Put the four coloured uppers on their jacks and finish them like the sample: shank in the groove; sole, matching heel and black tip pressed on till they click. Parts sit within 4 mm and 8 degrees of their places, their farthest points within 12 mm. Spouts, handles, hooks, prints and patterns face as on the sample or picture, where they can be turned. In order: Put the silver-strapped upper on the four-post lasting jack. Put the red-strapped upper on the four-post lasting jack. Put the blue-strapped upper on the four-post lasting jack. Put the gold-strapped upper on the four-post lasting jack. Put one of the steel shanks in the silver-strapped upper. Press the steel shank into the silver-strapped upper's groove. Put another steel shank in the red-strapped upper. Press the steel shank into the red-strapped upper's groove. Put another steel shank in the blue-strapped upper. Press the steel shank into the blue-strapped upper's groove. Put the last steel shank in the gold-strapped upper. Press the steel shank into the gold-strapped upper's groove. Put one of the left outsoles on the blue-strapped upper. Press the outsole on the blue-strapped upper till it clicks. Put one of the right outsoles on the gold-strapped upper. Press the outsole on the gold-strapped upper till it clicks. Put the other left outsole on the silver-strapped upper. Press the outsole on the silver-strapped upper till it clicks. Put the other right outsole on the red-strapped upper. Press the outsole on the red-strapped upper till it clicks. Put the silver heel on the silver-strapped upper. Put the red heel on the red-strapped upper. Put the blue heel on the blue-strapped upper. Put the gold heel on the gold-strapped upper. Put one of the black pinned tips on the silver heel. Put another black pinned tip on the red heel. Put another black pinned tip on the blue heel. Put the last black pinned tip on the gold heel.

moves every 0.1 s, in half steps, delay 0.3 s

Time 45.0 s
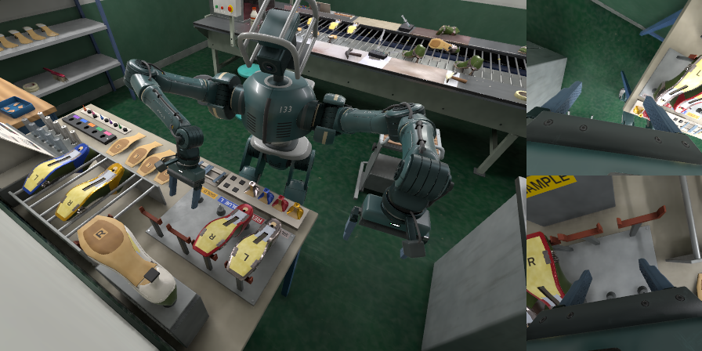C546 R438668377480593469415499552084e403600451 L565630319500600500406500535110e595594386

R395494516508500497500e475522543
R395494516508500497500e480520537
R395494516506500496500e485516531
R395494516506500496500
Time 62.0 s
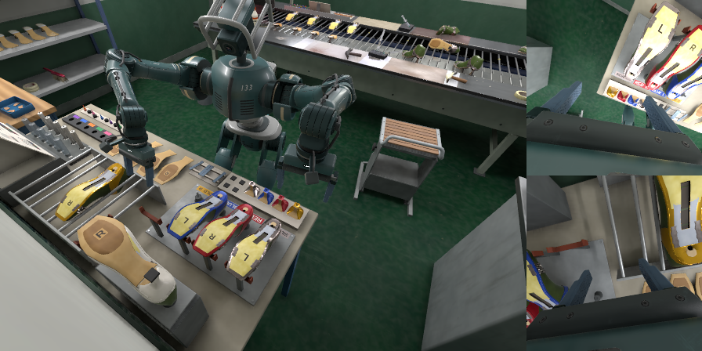C546 R400662394485596477414499551084e377601475 L530630356500600500406500535110e559594422

R397490515512500494500
R404498514510498494500
R437522507506500496500
R470540499e496514494
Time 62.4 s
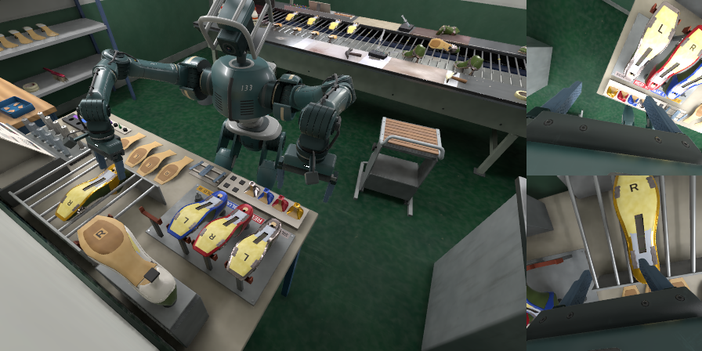C546 R377658397490598484414500551084e370604481 L530630356500600500406500535110e559594422

R491530496
hold
R500502500
hold
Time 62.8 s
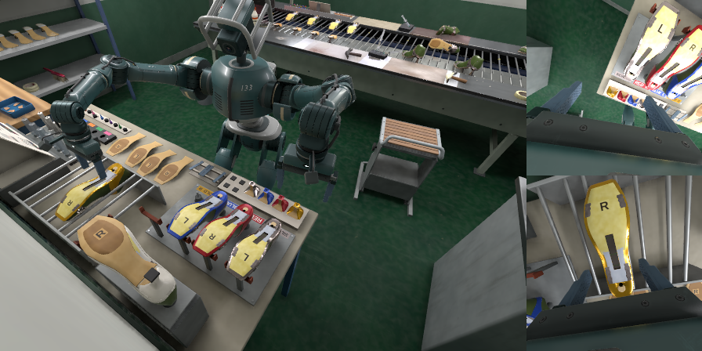C546 R363662399494599489414500551084e368609481 L530629356500600500406501535110e559594422

R500504500
R499518497
R497536496499500502500
R496544494
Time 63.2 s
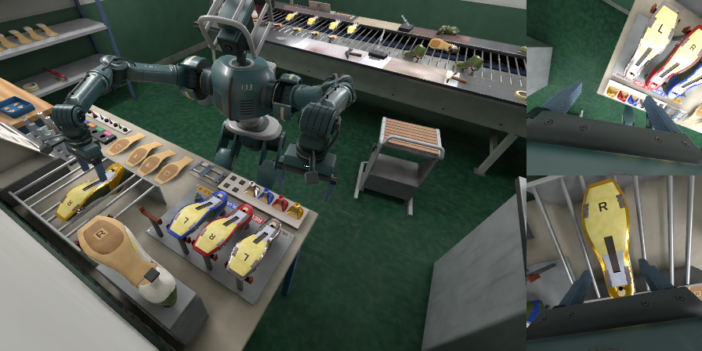C546 R363663399493599489414500551084e368609480 L530629356500600500406501535110e559594422

R496546494
R496542494
R497536496
R499522497
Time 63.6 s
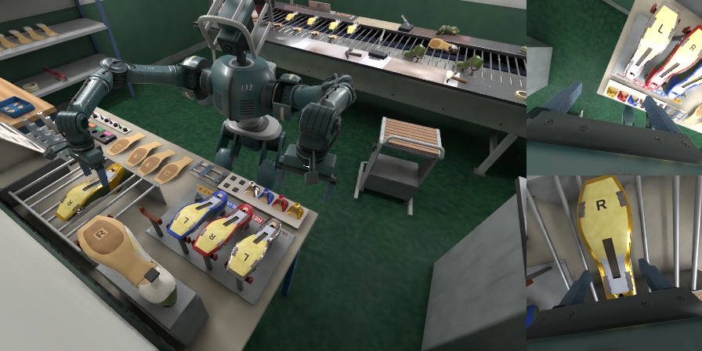C546 R362670398492599489414499551084e367612480 L530629356500600500406500535110e559594422

hold
hold
hold
hold
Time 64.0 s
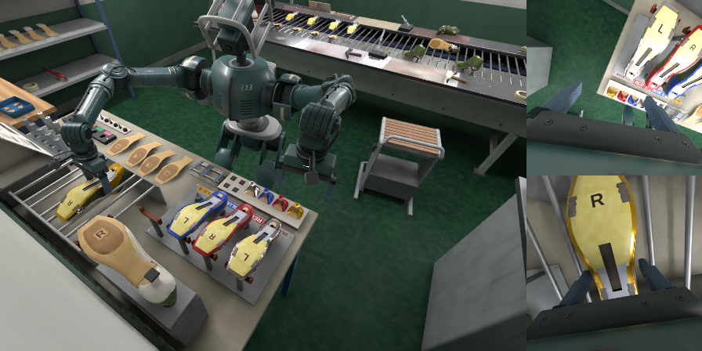C546 R362678397492599489414499551084e366615479 L530629356500600500406500535110e559594422

R500500500500500500468
hold
hold
hold
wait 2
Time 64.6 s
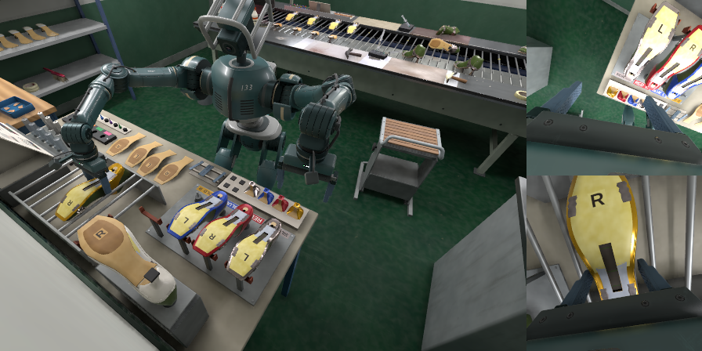C546 R362678397492599489414499551075e366615479 L530629356500600500406500535110e559594422

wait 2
R500494500498498499500
R500488500496498498500
R500482500495498497500
R500478500492498498500
